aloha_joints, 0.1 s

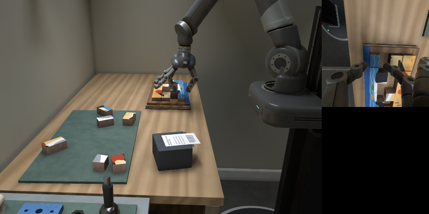R joints 39 21 -1 119 -9 45 -54, 426 -295 97, 4 0 -100, 100 0 4, 43, tips 0 -35 176, 30 120 161, 0 32 179, -30 125 157. Torso joints 765. Base. Camera 457 1046 527, 5 -93 -37, -100 -5 0
[0.673, 0.368, -0.023, 2.069, -0.150, 0.780, -0.937, 0.28, 0.000, -0.035, 0.176, 0.030, 0.120, 0.161, 0.000, 0.032, 0.179, -0.030, 0.125, 0.157, 0.765, 0.000, 0.000, 0.000]

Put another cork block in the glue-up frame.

[0.673, 0.368, -0.023, 2.069, -0.151, 0.781, -0.937, 0.30, 0.000, -0.038, 0.177, 0.030, 0.124, 0.157, 0.000, 0.036, 0.180, -0.030, 0.126, 0.156, 0.765, 0.000, 0.000, 0.000]
